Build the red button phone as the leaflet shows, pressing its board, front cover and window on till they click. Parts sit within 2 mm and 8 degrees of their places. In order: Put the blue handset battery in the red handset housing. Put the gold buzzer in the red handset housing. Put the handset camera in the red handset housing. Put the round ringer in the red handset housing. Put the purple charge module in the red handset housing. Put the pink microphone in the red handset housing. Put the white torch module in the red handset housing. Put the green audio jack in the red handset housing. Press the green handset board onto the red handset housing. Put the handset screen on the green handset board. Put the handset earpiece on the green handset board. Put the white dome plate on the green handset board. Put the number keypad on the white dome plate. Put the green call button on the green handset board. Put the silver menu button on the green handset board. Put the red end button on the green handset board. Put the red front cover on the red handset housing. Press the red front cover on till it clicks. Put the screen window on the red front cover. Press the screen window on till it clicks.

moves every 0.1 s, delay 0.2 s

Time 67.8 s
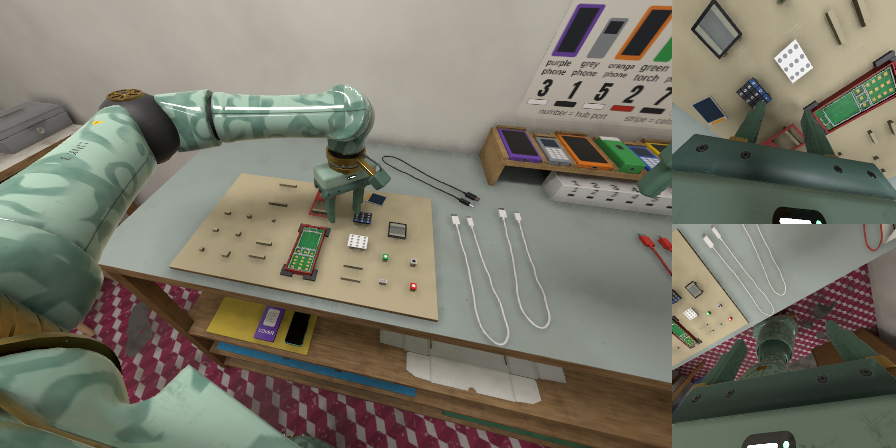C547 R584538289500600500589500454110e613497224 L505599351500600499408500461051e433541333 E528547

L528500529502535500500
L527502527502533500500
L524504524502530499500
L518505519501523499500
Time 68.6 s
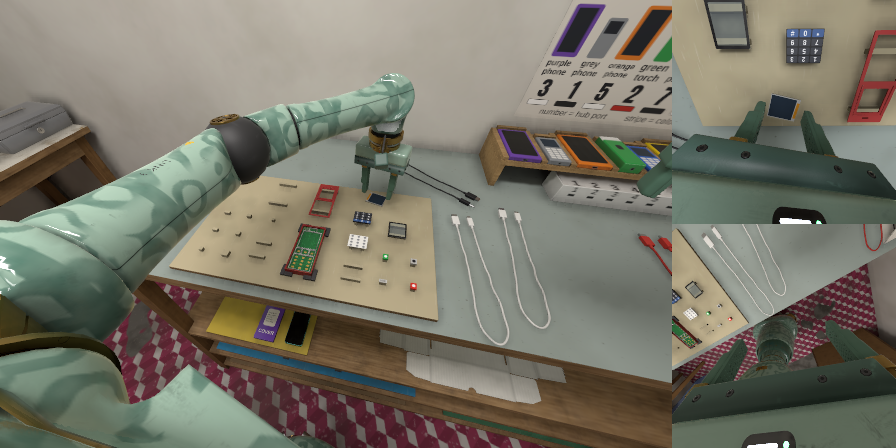C547 R584538289500600500589500454110e613497224 L525602371499600500410499544051e464549331 E528547

hold
hold
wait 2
L499505499
L498510499500500501500
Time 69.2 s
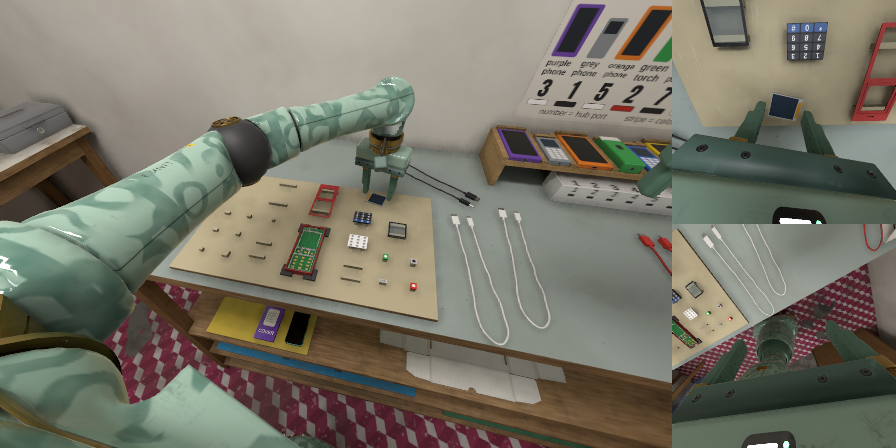C547 R584538289500600500589500454110e613497224 L525603371500600501411499545051e464549331 E528547

L499509500
L500504500
L500501499
hold
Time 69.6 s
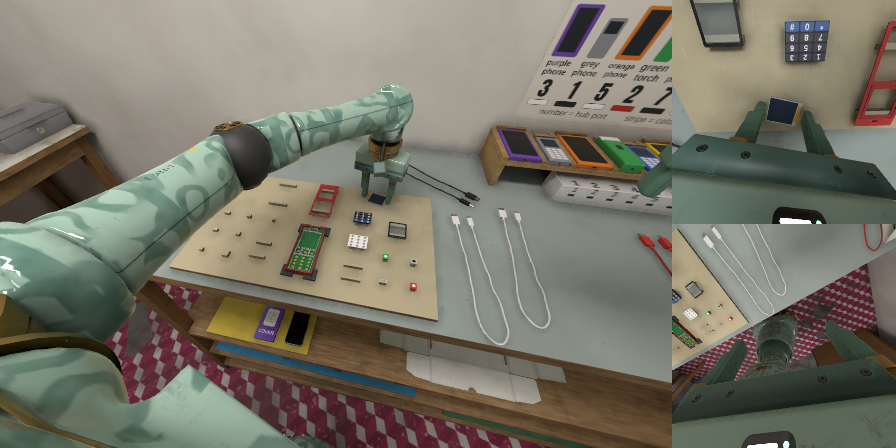C547 R584538289500600499589500454110e613497224 L524606371499600501411498545051e465551330 E528547

hold
L499500500500500500497
L499500500500500500496
hold
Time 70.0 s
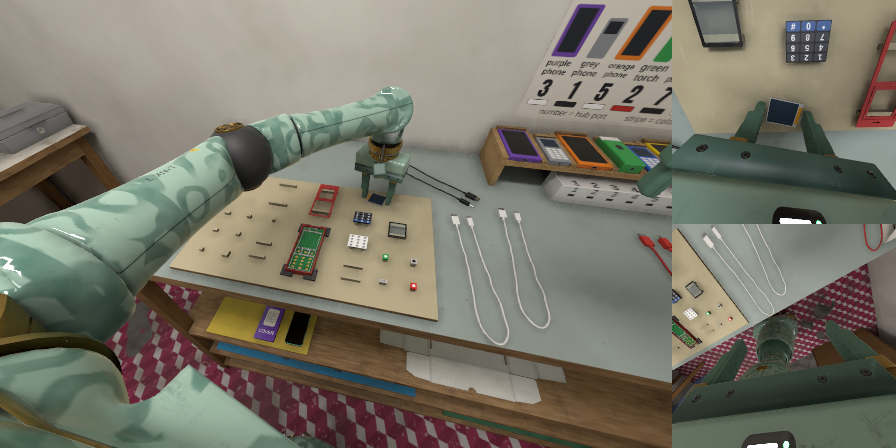C547 R584538289500600500589500454110e613497224 L525607371499600501411499545051e465551330 E528547

L500499500500500500497
hold
L500499499500500500497
hold
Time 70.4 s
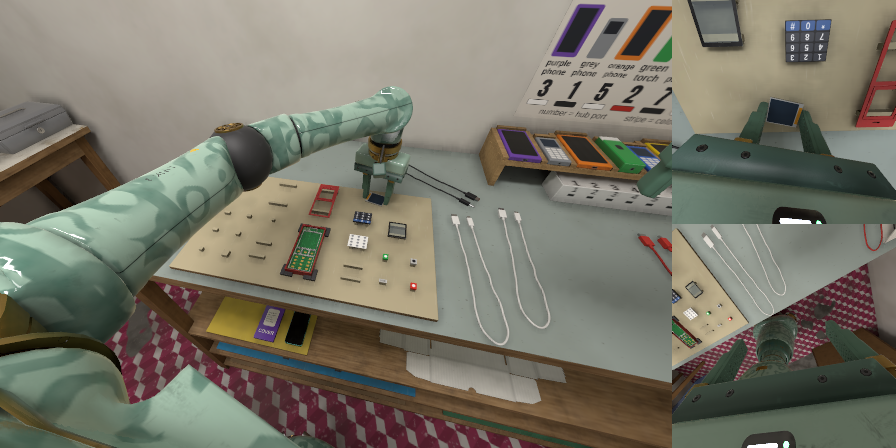C547 R584538289500600500589500454110e613497224 L524607371499600501411499545044e465551330 E528547

hold
L500500500500500500496
L500500500500500500509
hold
hold
